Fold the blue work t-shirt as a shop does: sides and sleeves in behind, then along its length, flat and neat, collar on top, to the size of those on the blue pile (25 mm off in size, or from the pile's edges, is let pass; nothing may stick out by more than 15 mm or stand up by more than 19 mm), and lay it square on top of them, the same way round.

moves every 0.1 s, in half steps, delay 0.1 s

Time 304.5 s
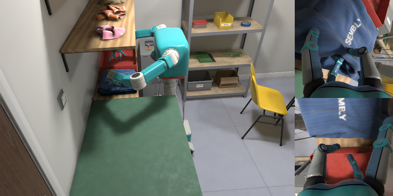C538 R419739702501598482425513565029t500479623i597500608m500521623r404500608e450710771 L423755640501567574499426567002t500515621i576500621m500499618r417500619e473703551

L501508514534498501500
L502512508522498501500
L502518504510500500500
L502518502
L502516500t500479486
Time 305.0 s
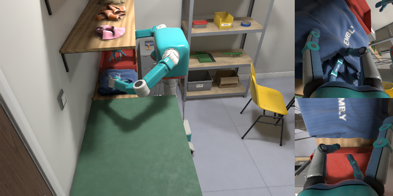C538 R419739702501598482425513565029t500479623i597500608m500521623r404500608e450710771 L422759643500548588499412548002t500515621i575500622m500499617r417500619e478717552

L502510500
hold
hold
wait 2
L502496496
L502496490
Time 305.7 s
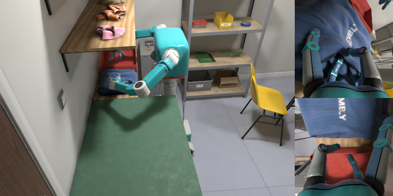C538 R419739702501598482425513565029t500479623i597500608m500521623r404500608e450710771 L422761643500547588499412547002t500515621i575500622m500499617r417500619e478719552

L505498486498500500500
L505498482
L503498478496500500500
L503498476496500500500
L505498476496500500500
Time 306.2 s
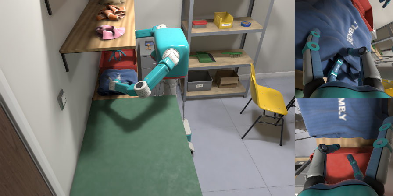C538 R419739702501598482425513565029t500479623i597500608m500521623r403500608e450710771 L423761639500549587499413549002t500515621i575500622m500499617r417500619e480718550

L505498474496500500500e506484488
L505498474494500500500
L505500476494500500500
L505500478496500500500
L503500480496500500500
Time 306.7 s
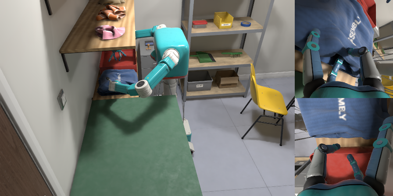C538 R419739702501598482425513565029t500479623i597500608m500521623r403500608e450710771 L424762632500553585499415553002t500515621i575500622m500499617r417500619e481715547

L503500484494500500500
L502500488
hold
L502498496
hold
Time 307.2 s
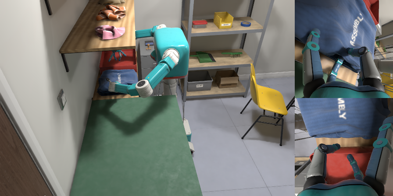C538 R419739702501598482425513565029t500479623i597500608m500521623r403500608e450710771 L424763629500556583500417556002t500515621i575500622m500499617r417500619e483713546

hold
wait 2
Lt500482489i503500498m500517486r496500498
Lt500493495i511500494m500501497r493500495
Lt500505501i515500491m500483505r489500492
Lt500509502i515500491m500478506
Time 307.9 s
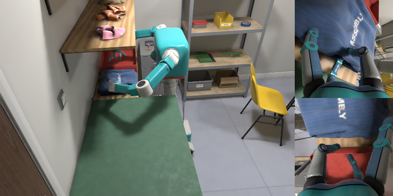C538 R419739702501598482425513565029t500479623i597500608m500521623r403500608e450710771 L424763628500556583500417556004t500515621i580500619m500497618r413500616e483713546

Lt500510502i513500490m500477505r494500495
Li512500489m500487502r496500496
Lt500502500i506500494m500491502
Li502500498m500492502r498500498
Lt500499500i499500501m500491503
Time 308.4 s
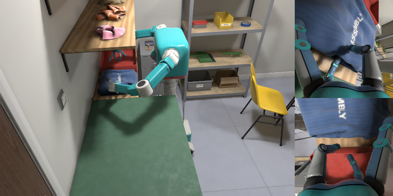C538 R419739702501598482425513565029t500479623i597500608m500521623r403500608e450710771 L424763628500556583499417556030t500525623i596500608m500481621r405500609e483713546

Li499500501m500490503
Lm500490503
Lm500489503
hold
Lm500488504
hold
Lm500488504
hold
Lm500488503
hold
L502500494
L503500486m500488503
L503500476498500502500
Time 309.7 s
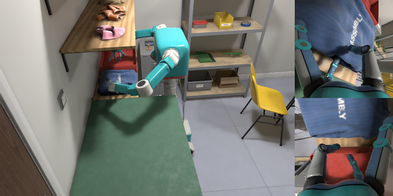C538 R419739702501598482425513565029t500479623i597500608m500521623r404500608e450710771 L424762628500556583499417556034t500524623i595500609m500477623r404500608e483713546

L503498470
L503486466494502502500m500502499
L503474464488504504500m500508498
L501466472482506505500m500509497
L501466484480510507500
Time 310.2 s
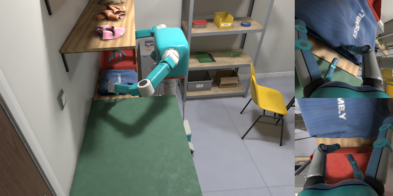C538 R419739702501598482425513565029t500479623i597500608m500521623r403500608e450710771 L424761619500560580502420560040t500524623i595500609m500470625r404500608e486709542

L500466494480514509500
L500468500480518511500
L502470502478520511500m500501500
L502470504478520511500
L502470504478520511500
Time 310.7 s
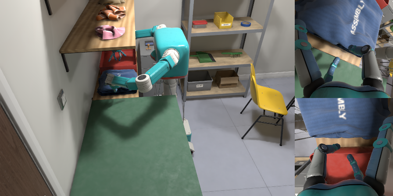C538 R419739702501598482425513565029t500479623i597500608m500521623r403500608e450710771 L424753617504575566518434573035t500524623i595500609m500476623r404500608e482700543

L502472504478522511500
L502472506478522511500
L502472506477520513500
L502472508477520513500
L502474510478520511500
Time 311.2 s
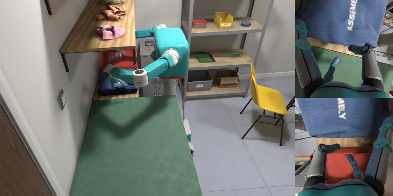C538 R419739702501598482425513565029t500479623i597500608m500521623r403500608e450710771 L424747618505588548540455580034t500524623i595500609m500476623r404500608e477692547

L502476510478520511500
L502476510478520511500
L502478512478520511500
L501480514480518511500
L502482512484516509500
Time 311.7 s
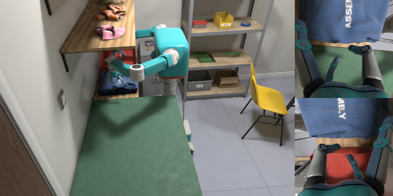C538 R419739702501598482425513565029t500479623i597500608m500521623r404500608e450710771 L424741620502596527559477577034t500524623i595500609m500476623r404500608e472686552

L504486508488512506500e487478518
L502490506492506504500e492486512
L502494504e496494506
hold
hold
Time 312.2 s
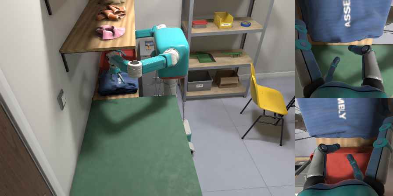C538 R419739702501598482425513565029t500479623i597500608m500521623r403500608e450710771 L424739622499599517567488573034t500524623i595500609m500476623r404500608e469682556

hold
R504496496500506500500
R508498490500514498500
R511500484498522496500
R513504480496526494500
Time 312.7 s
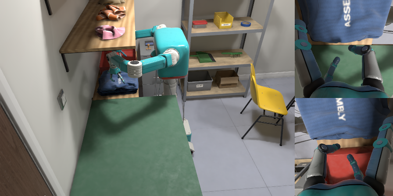C538 R420739700501598482431514571029t500479623i597500608m500521623r403500608e450710770 L424739622499599517567488574034t500524623i595500609m500476623r404500608e469682556

R513508480496530492500e500508494
R513514480496534492500
R513518480496536492500
R513522482496536492500
R511524486496536492500
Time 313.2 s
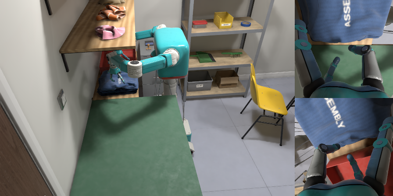C538 R422744695502597478457521588029t500479623i597500608m500521623r403500608e450714768 L424739622499599517567488574034t500524623i595500609m500476623r404500608e469682556

R508528488498536492500
R508530488498532494500
R508534490496530494500
R508538494498522496500
R506540496500514496500
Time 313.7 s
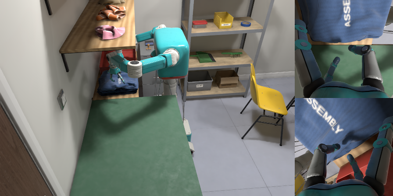C538 R424753692501597474487526596029t500479623i597500608m500521623r403500608e452721767 L424739622499599517567488574034t500524623i595500609m500476623r404500608e469682556

R504538496500510498500
R504530498500506498500
R504514500500504500500
hold
hold
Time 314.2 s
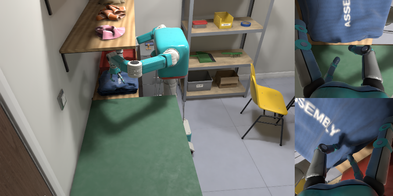C538 R425761691501597474495526597029t500479623i597500608m500521623r403500608e455726767 L424739622499599517567488574034t500524623i595500609m500476623r404500608e469682556

R500496500
hold
R502498500
R502500500
R500502500
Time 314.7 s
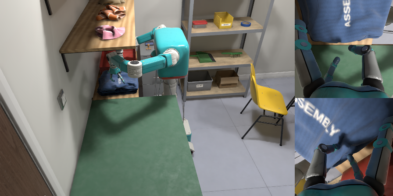C538 R425761691501597474495526597029t500479623i597500608m500521623r403500608e455726767 L424739622499599517567488574034t500524623i595500609m500476623r404500608e469682556

R500502498
hold
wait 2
Rt500504500m500496500
Rt500505500m500495500
Rt500505500m500495500
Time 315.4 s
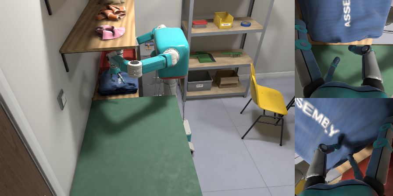C538 R425762691501597474495526597027t500480623i597500608m500521623r403500608e455727767 L424739622499599517567488574034t500524623i595500609m500476623r404500608e469682556

Rt500505500m500494500
Rt500505500m500494500
Rt500505500m500494500
Rt500505500m500494500
Rt500506500m500494500
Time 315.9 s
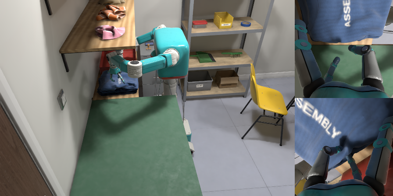C538 R425762691501597474495526597011t500488623i597500608m500513624r403500608e455727767 L424739622499599517567488574034t500524623i595500609m500476623r404500608e469682556

Rt500506499m500494499
Rt500506499m500493499
Rt500507499m500491501
Rm500491501
Rt500508499m500490499
